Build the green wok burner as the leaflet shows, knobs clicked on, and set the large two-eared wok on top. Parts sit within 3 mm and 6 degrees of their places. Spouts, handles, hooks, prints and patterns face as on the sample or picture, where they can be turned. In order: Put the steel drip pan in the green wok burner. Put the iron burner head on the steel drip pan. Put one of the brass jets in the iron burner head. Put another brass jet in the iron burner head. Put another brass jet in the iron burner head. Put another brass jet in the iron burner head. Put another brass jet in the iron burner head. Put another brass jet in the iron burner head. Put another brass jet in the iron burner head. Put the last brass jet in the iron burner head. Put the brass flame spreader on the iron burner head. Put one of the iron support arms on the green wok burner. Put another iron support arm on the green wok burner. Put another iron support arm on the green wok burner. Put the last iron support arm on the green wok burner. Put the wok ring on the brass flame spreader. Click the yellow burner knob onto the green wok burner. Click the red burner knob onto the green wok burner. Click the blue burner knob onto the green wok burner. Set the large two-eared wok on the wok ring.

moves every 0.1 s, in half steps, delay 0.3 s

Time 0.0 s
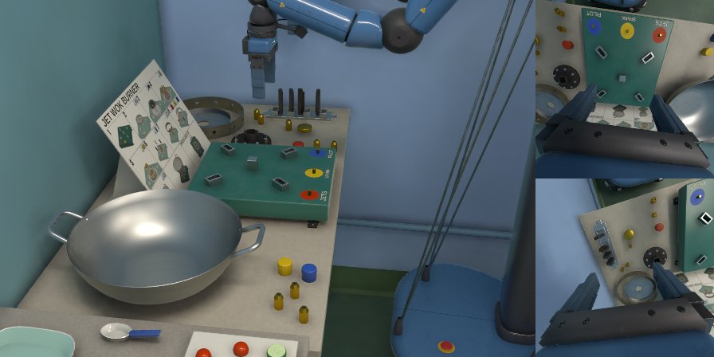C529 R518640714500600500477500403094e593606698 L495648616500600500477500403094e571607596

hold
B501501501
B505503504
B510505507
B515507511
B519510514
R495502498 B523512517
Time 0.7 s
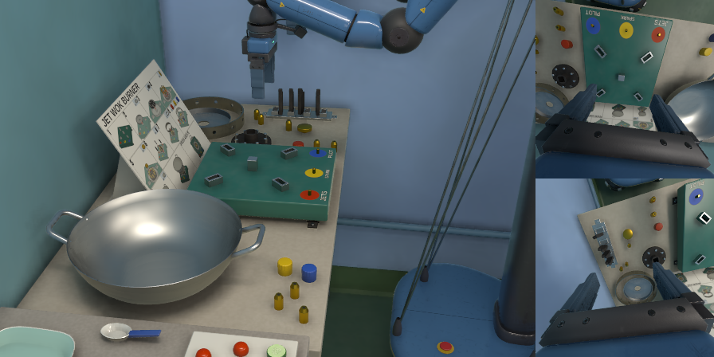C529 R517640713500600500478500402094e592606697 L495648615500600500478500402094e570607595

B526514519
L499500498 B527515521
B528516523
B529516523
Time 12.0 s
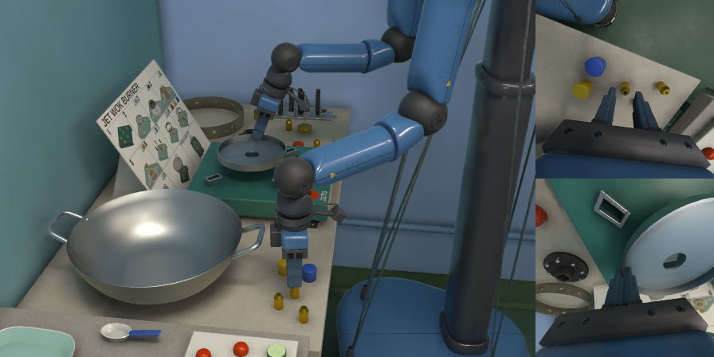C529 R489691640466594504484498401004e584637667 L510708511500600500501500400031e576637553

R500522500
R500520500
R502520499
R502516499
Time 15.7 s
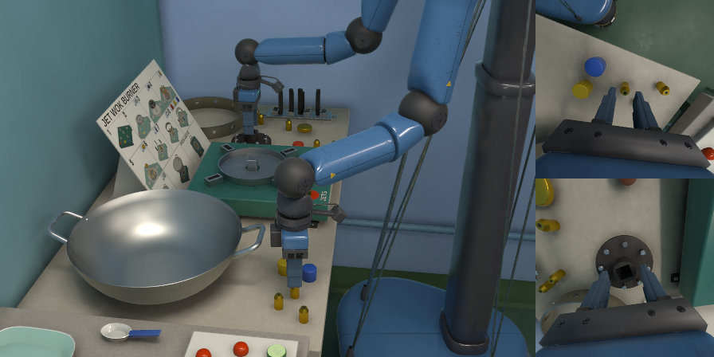C529 R484707686500600499484499401053e561633673 L510708510500600500501500400031e576637553

R502524499
R500518500
R500510500
hold
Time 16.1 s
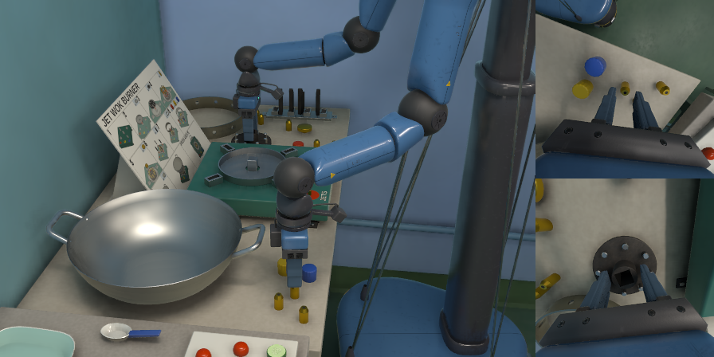C529 R484713686500600500485500401053e560633673 L510708511500600500501500400031e576637553

hold
R500498500500500500460
R500500500500500500460
R500500500500500500460
R500500500500500500460
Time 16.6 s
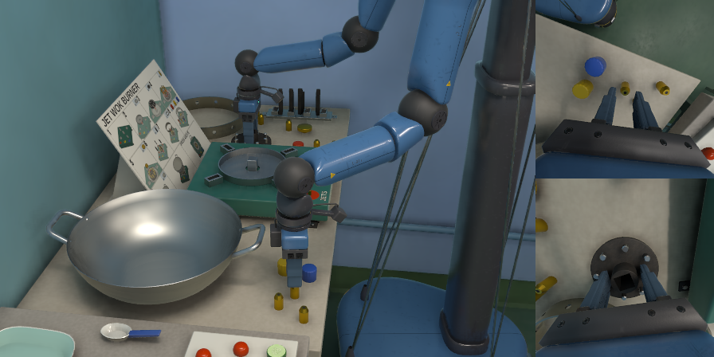C529 R484714686500600500484500401053e559632673 L510708511500600500501500400031e576637553

R500498500500500500490
R500498500500500500490
R500490500500500500490
R500476500
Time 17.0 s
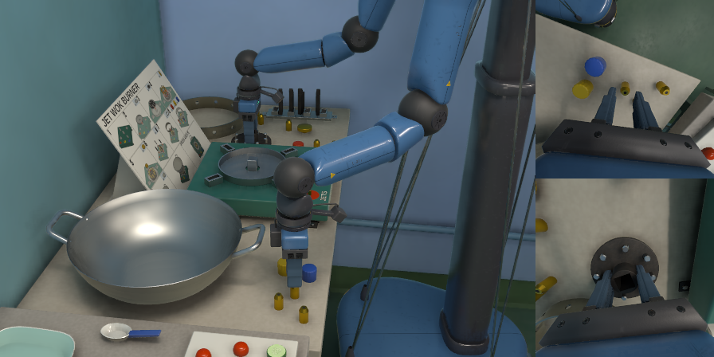C529 R484715686500600500484500401041e559632673 L510708511500600500501500400031e576637553

R497450495
R499424485501502502500
R503410465501504502500
R503418443500504500500
R504434422500506500500
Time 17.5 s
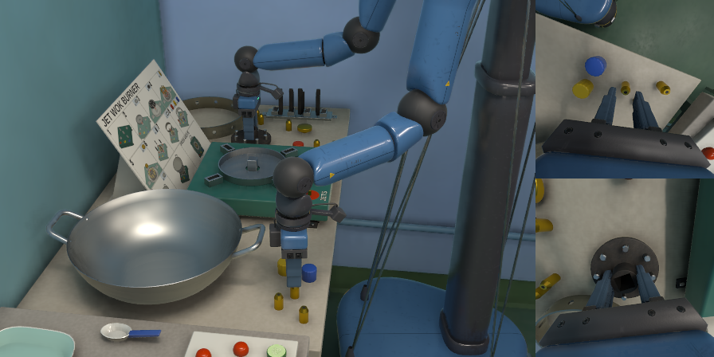C529 R484710686501600500484500401041e561633673 L510708511500600500501500400031e576637553

R502448410498506501500
R503460403498506501500
R504468400500508500500
R506474399500508500500
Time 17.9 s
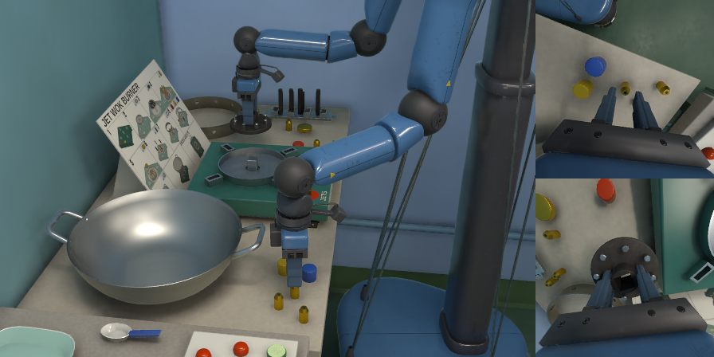C529 R485694674500600501481501402041e564634670 L510708511500600500501500400031e576637553

R503480398498508501500
R503486398498508501500
R503488398500508500500
R504492400500508500500
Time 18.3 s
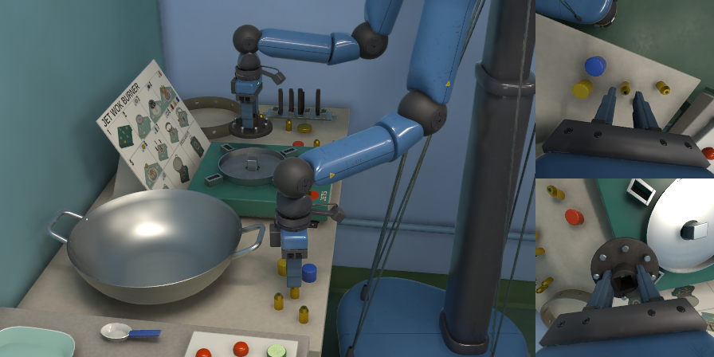C529 R485687653500600500475500403041e564634664 L510708511500600500501500400031e576637553

R505494406498506501500
R505502428498504501500
R501510457500504500500
R502512481
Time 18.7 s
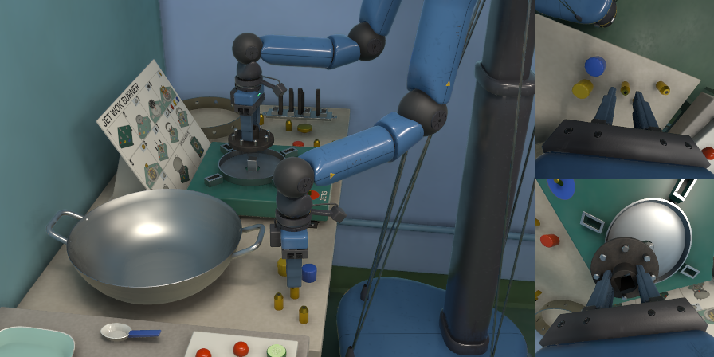C529 R486686630500600500469501405041e561633658 L510708511500600500501500400031e576637553

hold
hold
hold
hold
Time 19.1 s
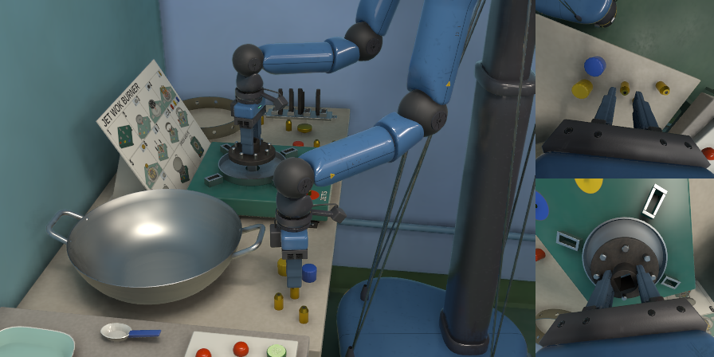C529 R487689619500600500466501406041e559631654 L510708510500600500501500400031e576637553

hold
hold
hold
hold
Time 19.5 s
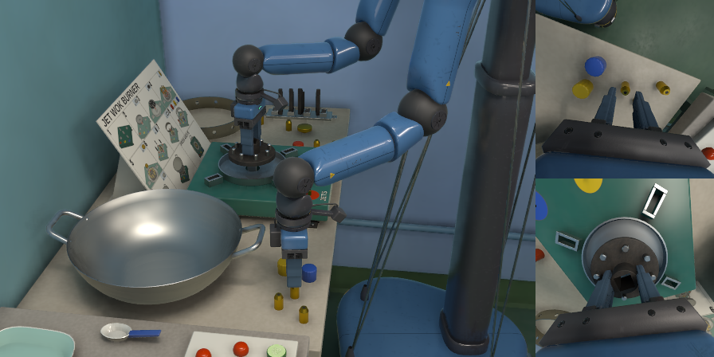C529 R487689619500600500466500406041e559631654 L510708511500600500501500400031e576637553

R502496499
R504500498
R502508499
R503514501
R503518501
R502522499
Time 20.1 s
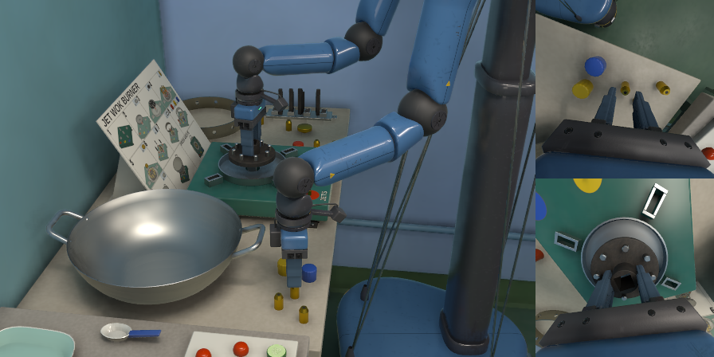C529 R487690619500600500466500406041e559631654 L510708511500600500501500400031e576637553

R500520500
R500516500
R502506499
hold
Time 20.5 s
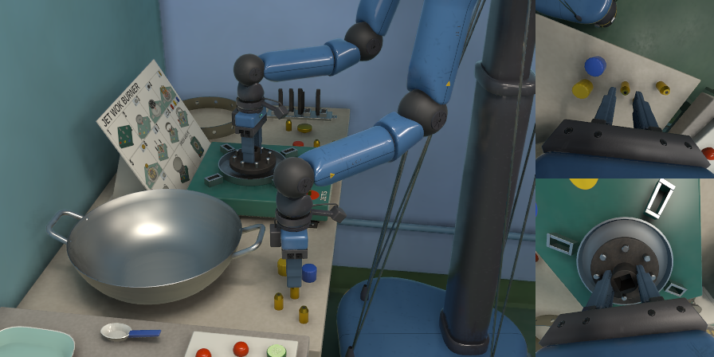C529 R487696619500600500466500406041e559631654 L510708511500600500501500400031e576637553

R503496501
hold
R500502500500500500510 L502500499
R500502500500500500509 L502506499500498500500
L502516499
